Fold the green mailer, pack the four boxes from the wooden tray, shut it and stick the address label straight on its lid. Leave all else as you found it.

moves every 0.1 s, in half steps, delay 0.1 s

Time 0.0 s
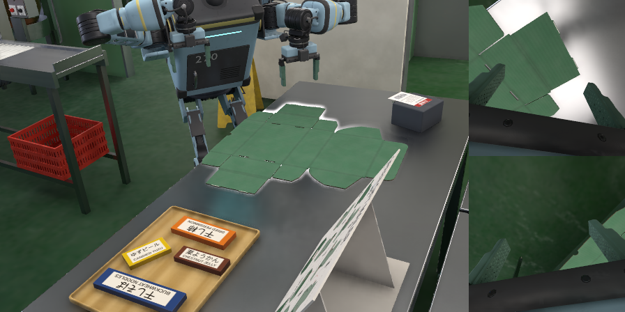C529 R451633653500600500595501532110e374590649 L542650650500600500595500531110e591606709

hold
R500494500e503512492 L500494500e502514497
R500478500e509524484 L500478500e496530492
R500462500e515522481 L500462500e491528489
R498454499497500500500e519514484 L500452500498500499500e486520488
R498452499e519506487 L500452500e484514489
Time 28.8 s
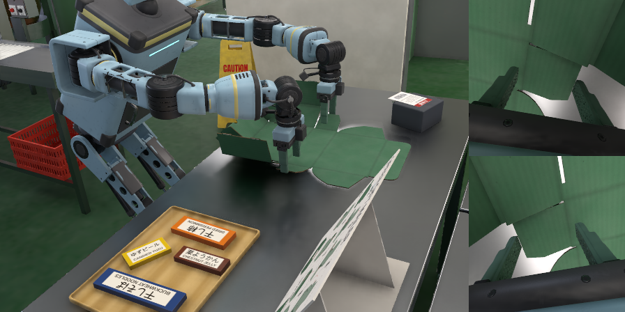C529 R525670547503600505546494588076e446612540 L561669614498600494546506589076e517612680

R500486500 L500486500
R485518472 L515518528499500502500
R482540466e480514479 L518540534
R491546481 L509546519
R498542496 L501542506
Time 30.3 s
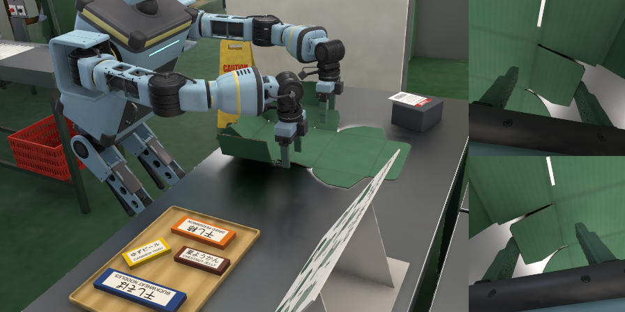C529 R527668550503600506546493588075e447612541 L560668612497600495546506589076e516611678

R519472535501500498478 L482470463497500500471
R517482531 L482482466
R515488530503500500482e518488523 L485488470497500500482
R517498529509498497500 L485498472492500504500
R515504528517500490500 L487506474484500509500
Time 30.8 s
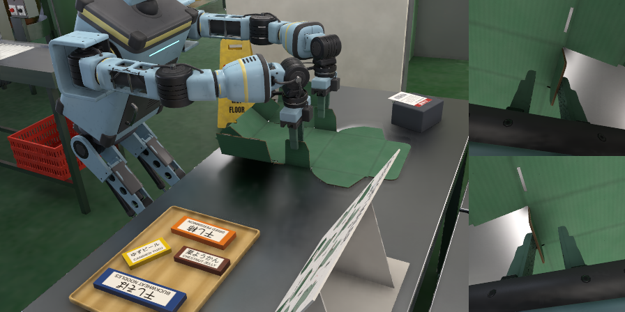C529 R531663559504600507546492588030e452608547 L555662603496600493546508589030e514608671

R515516530521500488500 L483516469478500511500
R517524531524500487500 L482524466475500512500
R517534529524500487500 L485534470475500512500
R514540522524500487500 L489540478476500513500
R510540517522500489500 L491542481479500512500
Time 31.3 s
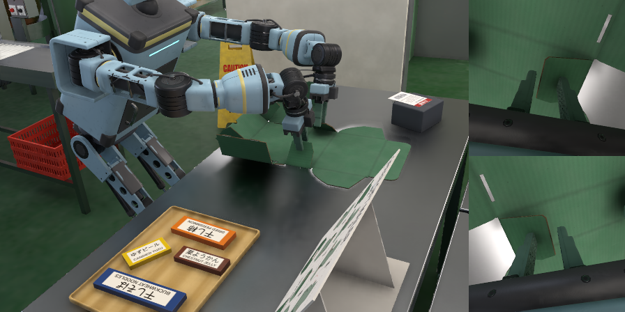C529 R536669567514595527544469585030e450614546 L551668595486595472544531584030e514614673

R506536512519500491500 L494538488481500509500
R504522505 L496522495489500505500
R502506501 L498508499
R498490496491500503500 L502494504511500495500
R494472488480500508500 L506474512521500488500
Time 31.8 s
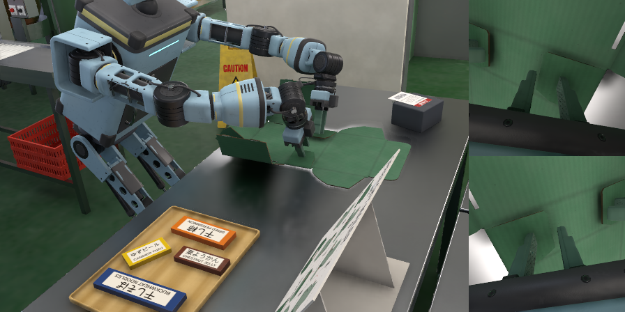C529 R537674569519591536542459581030e449620545 L550673593482591463542541581029e514620675

R487458474473502511500 L513460526524500483500e506454502
R479460463470502511500 L519460540527500482500
R474476453469500513500e496460492 L526474550527498482500
R472486449471500514505 L531488551526498484481
R475466456481500513500 L542490537525500486500
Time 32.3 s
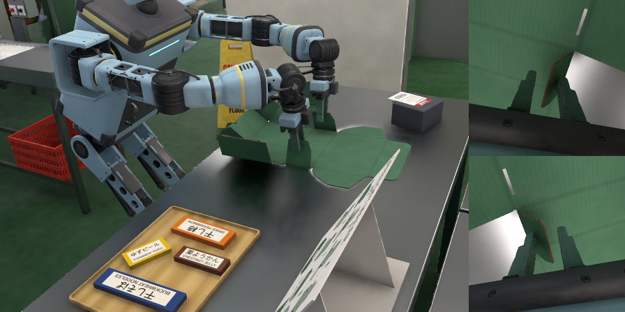C529 R532666560510599511545486588030e449611544 L555665602497599486546514588030e515611675

R478442475492496511518 L548484519521500488500
R479438510502476501500 L531488505511500491500
R479452541509452491511 L512496501
R480478557508440486500 L502500501501500498500
R482502561504438483510e477508474
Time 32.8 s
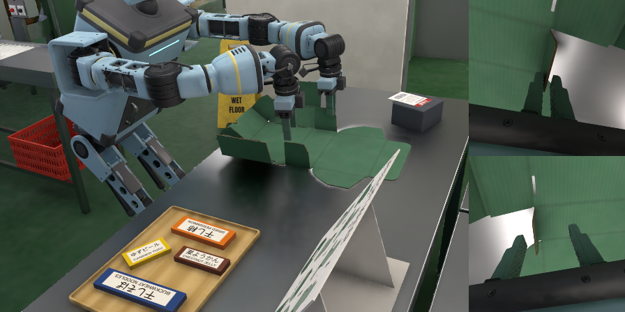C529 R526653561507599510523489597059e447604540 L563663606505600497546500589011e513607669

R481516562503438482500e485512480
R481518562503438482511e489516485 L501500498
R483518563504438483500e488520489
R484516562504436483510
R484516562503436482500
